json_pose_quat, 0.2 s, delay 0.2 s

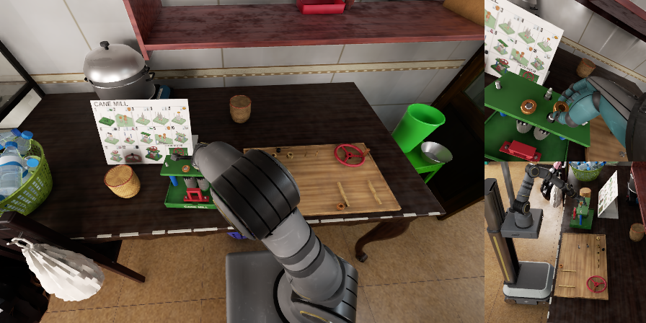R 489 274 947, 9 33 -94, 97 -26 0, 19, tips 13 23 104, 19 54 105, 4 56 105. Base. Camera 14 155 1544, 61 -4 -79, -7 -100 0
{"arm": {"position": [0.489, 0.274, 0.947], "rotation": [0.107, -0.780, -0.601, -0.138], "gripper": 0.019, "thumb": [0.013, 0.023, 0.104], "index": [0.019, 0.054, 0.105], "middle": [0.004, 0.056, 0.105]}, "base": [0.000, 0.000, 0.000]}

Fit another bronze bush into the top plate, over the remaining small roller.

{"arm": {"position": [0.485, 0.281, 0.941], "rotation": [0.107, -0.775, -0.608, -0.137], "gripper": 0.004, "thumb": [0.015, 0.042, 0.098], "index": [0.018, 0.042, 0.101], "middle": [0.004, 0.047, 0.102]}}
